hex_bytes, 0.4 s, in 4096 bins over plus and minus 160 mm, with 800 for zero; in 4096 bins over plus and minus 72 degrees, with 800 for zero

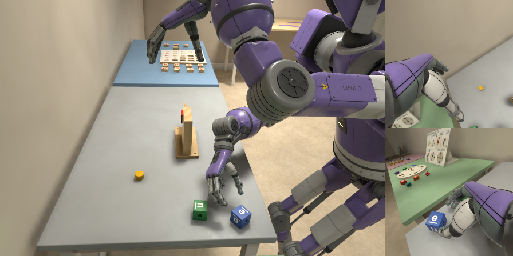R 139 587 558, 44 71 -55, -78 0 -63, 57, tips 15 11 124, 24 83 126, 7 82 125, -10 40 66. L -30 205 652, 0 100 0, 100 0 7, 96, tips 15 12 123, 21 -106 124, 4 -106 125, -13 -107 122. Base. Camera 655, 2 53 85, 100 -4 0

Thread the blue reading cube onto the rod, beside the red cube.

80580582280880E80B68D800800800800800800800800800800800800800800800800800800000800800800800800800800800800800800800800800800
